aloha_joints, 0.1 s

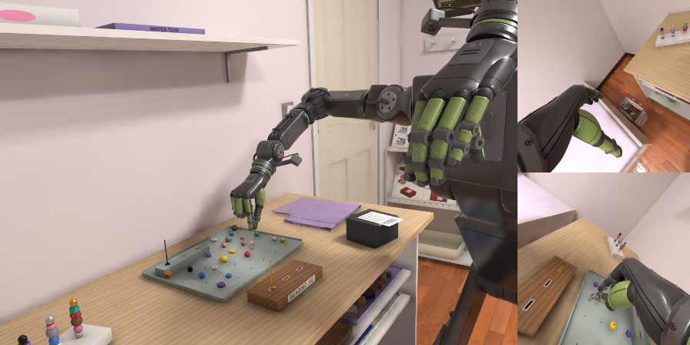R joints 16 92 -39 113 84 -19 5, 436 -370 143, 16 16 -97, 93 31 20, 0, tips 15 37 124, 17 51 126, 7 43 71, -10 41 63, -21 39 57. L joints 81 42 -41 105 60 -110 43, 509 227 403, 0 0 -100, -100 0 0, 96, tips 15 12 123, 21 -106 124, 4 -106 125, -13 -107 122, -28 -104 102. Torso joints 442. Base. Camera 934 502 511, -51 -83 -22, -84 53 -7
[1.412, 0.727, -0.712, 1.826, 1.051, -1.920, 0.749, 1.00, 0.015, 0.012, 0.123, 0.021, -0.106, 0.124, 0.004, -0.106, 0.125, -0.013, -0.107, 0.122, -0.028, -0.104, 0.102, 0.281, 1.609, -0.685, 1.975, 1.472, -0.331, 0.090, 0.00, 0.015, 0.037, 0.124, 0.017, 0.051, 0.126, 0.007, 0.043, 0.071, -0.010, 0.041, 0.063, -0.021, 0.039, 0.057, 0.442, 0.000, 0.000, 0.000]

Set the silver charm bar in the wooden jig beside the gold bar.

[1.412, 0.727, -0.712, 1.826, 1.051, -1.920, 0.749, 1.00, 0.015, 0.012, 0.123, 0.021, -0.106, 0.124, 0.004, -0.106, 0.125, -0.013, -0.107, 0.122, -0.028, -0.104, 0.102, 0.278, 1.605, -0.727, 2.110, 0.978, -0.303, 0.592, 0.00, 0.015, 0.042, 0.123, 0.017, 0.050, 0.125, 0.007, 0.043, 0.071, -0.010, 0.041, 0.063, -0.021, 0.039, 0.058, 0.442, 0.000, 0.000, 0.000]
